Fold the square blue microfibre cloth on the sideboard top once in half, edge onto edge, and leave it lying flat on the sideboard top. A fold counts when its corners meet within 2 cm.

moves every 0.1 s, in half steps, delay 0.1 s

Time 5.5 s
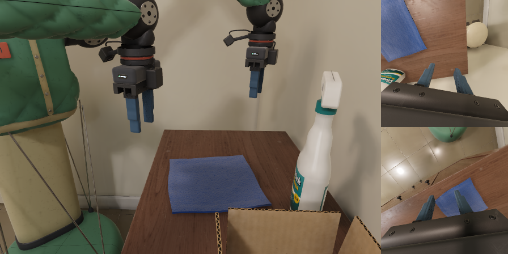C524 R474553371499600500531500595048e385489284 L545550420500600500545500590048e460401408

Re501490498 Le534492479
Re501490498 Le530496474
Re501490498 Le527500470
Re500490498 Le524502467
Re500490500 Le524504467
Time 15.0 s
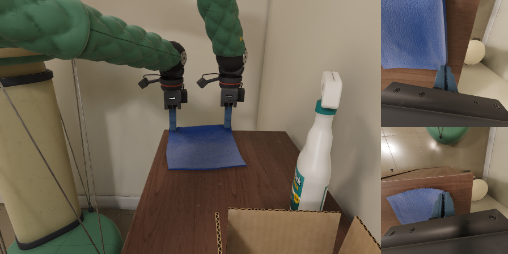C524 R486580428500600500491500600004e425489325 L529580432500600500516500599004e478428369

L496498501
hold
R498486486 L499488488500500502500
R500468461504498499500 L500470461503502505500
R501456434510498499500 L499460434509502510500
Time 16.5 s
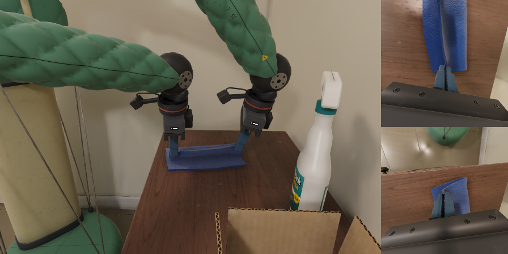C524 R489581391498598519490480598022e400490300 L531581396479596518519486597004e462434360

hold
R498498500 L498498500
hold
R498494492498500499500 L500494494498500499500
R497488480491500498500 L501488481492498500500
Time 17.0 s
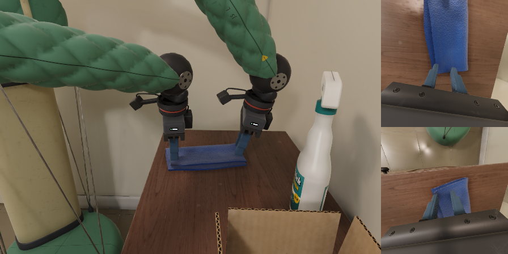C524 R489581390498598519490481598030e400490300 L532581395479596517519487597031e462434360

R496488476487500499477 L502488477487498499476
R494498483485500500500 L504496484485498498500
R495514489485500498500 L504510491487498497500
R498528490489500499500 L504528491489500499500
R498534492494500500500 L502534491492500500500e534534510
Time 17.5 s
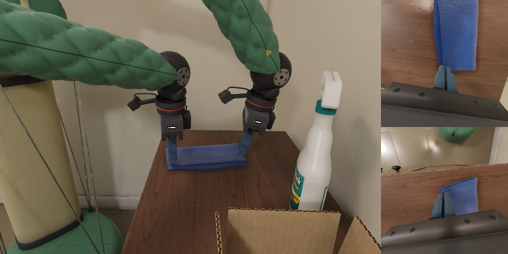C524 R488584386499600507490493599004e402487300 L533583391480598506517498598003e467431362

R497528495 L499528496e524532506
R497514497 L497514497e513524503
R495506497500500500497 L495504497
R496490499 L500490498
R498476499 L501476498
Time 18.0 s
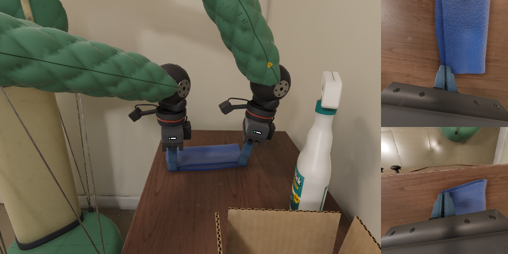C524 R488587384499600506490494599000e402488301 L533587390480598504517500599003e470433364

R498456499500500498530 L506456499500500500528
R499434496 L512434499
R499414496500500500540 L512416499500500500540
R498404499500500502540 L510404499500500500540e484454502
R498404500500500500540 L508404500500500500540e485454504
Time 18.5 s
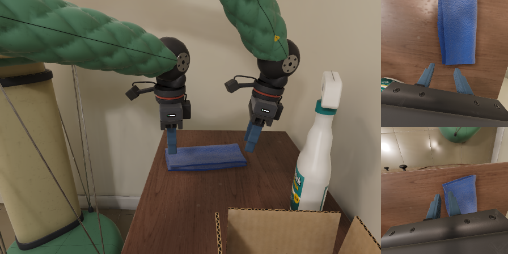C524 R488569384499600506490494599039e402478297 L536570389480598504517500599068e465421364

R498414500500500500540 L507414502500500500540e484464502
R496436501500500500540 L502436501500500500523e488480501
R498456500500500500532 L504456499e496492501
R498476500 L500476500
hold
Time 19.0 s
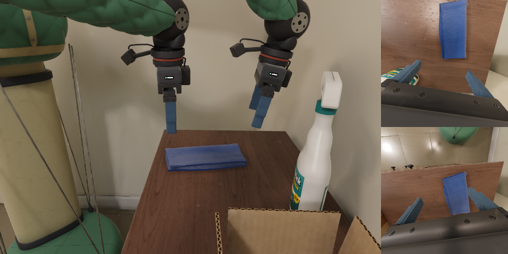C524 R488554384500600506490494599110e401469295 L538554389480598504517500599110e461411365

hold
hold
hold
hold
hold
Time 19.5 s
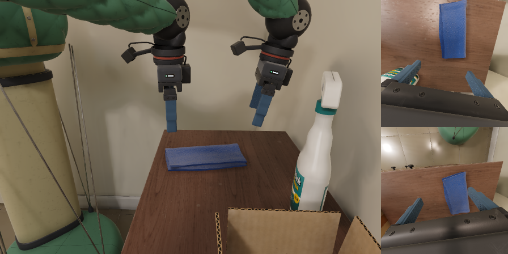C524 R488554384499600506490494599110e401469295 L538554389480598504517500599110e461411365

hold
hold
hold
hold
hold
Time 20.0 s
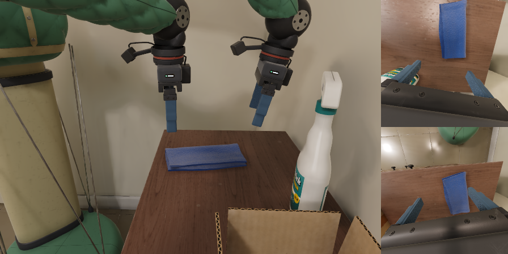C524 R488554384499600506490494599110e401469295 L538554389480598504517500599110e461411365

hold
hold
hold
hold
hold
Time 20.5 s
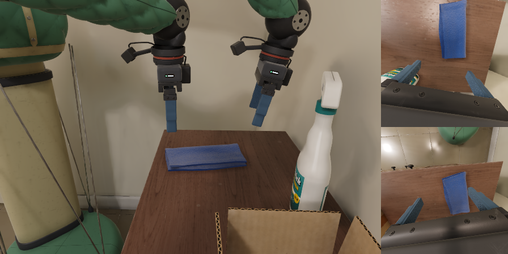C524 R488554384499600506490494599110e401469295 L538554389480598504517500599110e461411365

done
